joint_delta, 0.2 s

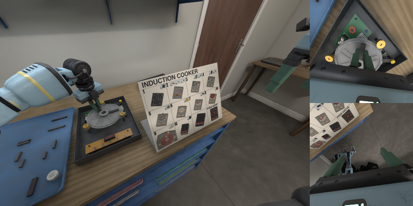R joints 24 128 17 103 130 -92 21, 402 -420 1155, 0 0 -100, 0 -100 0, 110. L joints 116 30 -82 66 -95 95 -95, 635 239 936, 0 0 -100, 76 -65 0, 13. Torso joints 393. Base. Camera 203 -11 1306, 75 -10 -65, -13 -99 0

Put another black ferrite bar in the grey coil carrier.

L495500499502498495502487 B500500500
